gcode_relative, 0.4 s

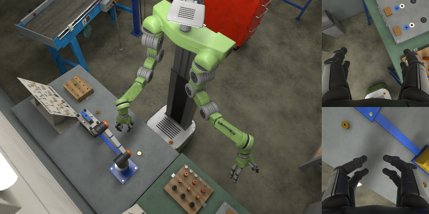R 520 -36 132, 15 10 -98, 61 -79 1, 35, tips 19 -26 146, 18 26 146, -18 26 146, -18 -26 147. L 269 719 261, 17 47 -87, 91 -42 -5, 126, tips 18 74 147, 18 -74 147, -18 -74 147, -18 74 147. Base. Camera 845 541 1505, -39 -32 -86, -68 73 4

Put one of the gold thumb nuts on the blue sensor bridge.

T1 G91 G1 X10.8 Y103.0 Z-37.0 A-3.8 B5.3 C1.2 S35.5
T2 G91 G1 X0.3 Y0.0 Z-0.1
